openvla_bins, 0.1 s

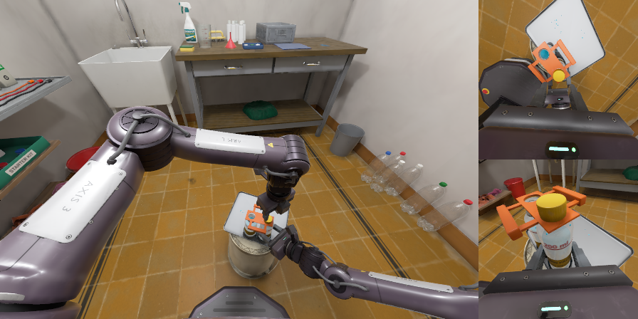R 111 290 661, -54 -12 83, 78 -43 45, 50. L 112 187 554, 0 72 70, 87 -35 36, 42. Base. Camera 1149, 0 -72 -69

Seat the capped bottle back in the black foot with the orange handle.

128 128 128 128 128 128 107 128 128 128 128 128 128 96 128 128 128
